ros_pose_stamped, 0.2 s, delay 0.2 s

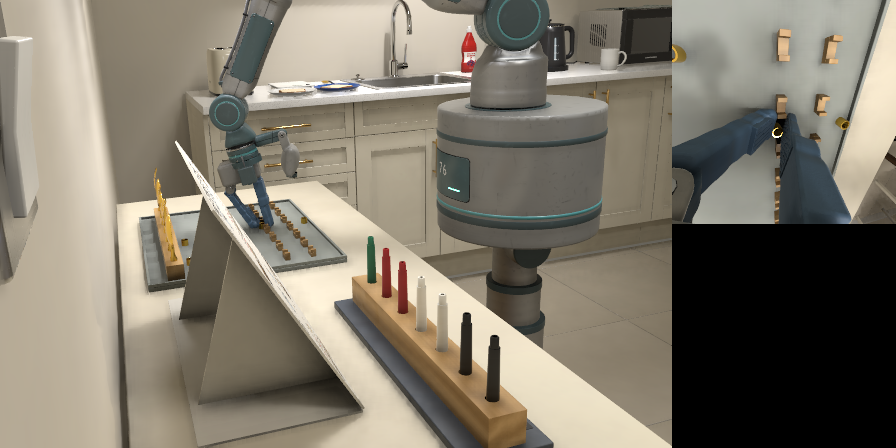R 529 -149 20, -22 6 -97, -94 25 22, 11. Base. Camera 785 1216 444, -28 -91 -30, -95 30 -4
pose: {position: {x: 0.5287, y: -0.1485, z: 0.0199}, orientation: {x: 0.607, y: -0.787, z: -0.091, w: 0.067}}
gripper: {position: 0.0114}
base: {forward: 0.0000, left: 0.0000, turn_left: 0.000}

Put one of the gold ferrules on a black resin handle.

pose: {position: {x: 0.5267, y: -0.1481, z: 0.0395}, orientation: {x: 0.606, y: -0.787, z: -0.091, w: 0.068}}
gripper: {position: 0.0000}
base: {forward: 0.0001, left: -0.0002, turn_left: 0.000}
